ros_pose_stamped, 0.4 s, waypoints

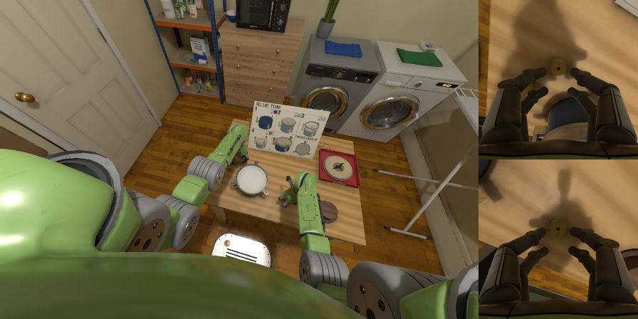R 399 -172 795, 0 0 -100, 55 -84 0, 34, tips 18 -25 147, 18 25 146, -18 25 147, -18 -25 146. L 569 149 802, 0 -1 -100, 40 -92 1, 34, tips 19 25 147, 18 -25 147, -18 -24 146, -18 24 147. Base. Camera 98 17 1632, 49 13 -86, 26 -97 0
right_pose: {position: {x: 0.3995, y: -0.1717, z: 0.7948}, orientation: {x: -0.958, y: -0.285, z: 0.002, w: 0.001}}
right_gripper: {position: 0.0340}
right_thumb: {thumb_x: 0.0185, thumb_y: -0.0251, thumb_z: 0.1466}
right_index: {index_x: 0.0184, index_y: 0.0250, index_z: 0.1465}
right_middle: {middle_x: -0.0184, middle_y: 0.0249, middle_z: 0.1469}
right_ring: {ring_x: -0.0184, ring_y: -0.0248, ring_z: 0.1464}
left_pose: {position: {x: 0.5692, y: 0.1494, z: 0.8017}, orientation: {x: 0.979, y: 0.206, z: 0.000, w: 0.003}}
left_gripper: {position: 0.0339}
left_thumb: {thumb_x: 0.0189, thumb_y: 0.0250, thumb_z: 0.1467}
left_index: {index_x: 0.0184, index_y: -0.0248, index_z: 0.1467}
left_middle: {middle_x: -0.0184, middle_y: -0.0245, middle_z: 0.1464}
left_ring: {ring_x: -0.0184, ring_y: 0.0245, ring_z: 0.1465}
base: {forward: 0.0000, left: 0.0000, turn_left: 0.000}

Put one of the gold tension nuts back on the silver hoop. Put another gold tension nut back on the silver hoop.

right_pose: {position: {x: 0.3999, y: -0.1714, z: 0.7816}, orientation: {x: -0.959, y: -0.284, z: 0.001, w: 0.001}}
right_gripper: {position: 0.0339}
right_thumb: {thumb_x: 0.0184, thumb_y: -0.0244, thumb_z: 0.1460}
right_index: {index_x: 0.0184, index_y: 0.0247, index_z: 0.1471}
right_middle: {middle_x: -0.0184, middle_y: 0.0246, middle_z: 0.1470}
right_ring: {ring_x: -0.0184, ring_y: -0.0254, ring_z: 0.1471}
left_pose: {position: {x: 0.5692, y: 0.1503, z: 0.7867}, orientation: {x: 0.984, y: 0.181, z: 0.000, w: 0.002}}
left_gripper: {position: 0.0341}
left_index: {index_x: 0.0184, index_y: -0.0252, index_z: 0.1468}
left_middle: {middle_x: -0.0184, middle_y: -0.0248, middle_z: 0.1465}
left_ring: {ring_x: -0.0184, ring_y: 0.0248, ring_z: 0.1466}
base: {forward: -0.0001, left: 0.0001, turn_left: 0.000}
